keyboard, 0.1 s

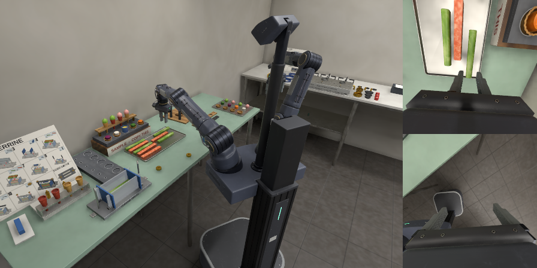R 503 574 1571, 0 100 0, 90 0 44, 110. L -237 792 1534, 0 100 0, -82 0 57, 30. Base. Camera 888, 2 50 86, 100 -3 0

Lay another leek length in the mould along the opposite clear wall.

L> a3 f14 s5
